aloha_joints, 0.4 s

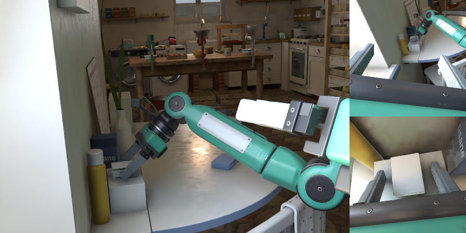R joints 27 10 35 88 22 -79 141, 685 -534 874, 73 5 -68, 7 -100 0, 77. L joints 22 25 -21 127 79 -53 130, 505 30 1113, 31 -95 -7, -88 -25 -41, 110. Torso joints 659. Camera 676 389 1222, -13 -96 -23, -99 15 -5
[0.392, 0.440, -0.358, 2.219, 1.380, -0.930, 2.273, 1.00, 0.470, 0.173, 0.611, 1.537, 0.392, -1.373, 2.458, 0.70, 0.659]

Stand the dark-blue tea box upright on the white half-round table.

[0.392, 0.440, -0.358, 2.220, 1.380, -0.930, 2.274, 1.00, 0.477, 0.190, 0.606, 1.616, 0.390, -1.457, 2.505, 0.70, 0.658]
